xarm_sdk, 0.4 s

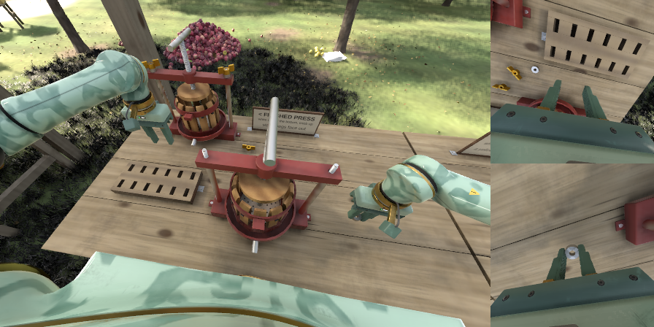R 351 -291 880, -1 1 -100, 8 100 1, 23. L 471 331 980, 0 -1 -100, -1 100 -1, 42. Base. Head 9 54. Camera 137 11 1369, 58 9 -81, 15 -99 0
right.set_servo_cartesian([351.0, -290.9, 880.5, 179.5, -0.5, 175.4])
right.set_gripper_position(181)
left.set_servo_cartesian([471.4, 330.6, 979.6, -179.4, 0.3, -179.2])
left.set_gripper_position(323)
base.move(0.0, 0.0, 0.0)
head.move(8.7, 53.9)

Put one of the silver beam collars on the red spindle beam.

right.set_servo_cartesian([348.3, -257.2, 974.4, 179.5, -0.8, 175.4])
right.set_gripper_position(0)
head.move(8.6, 54.0)
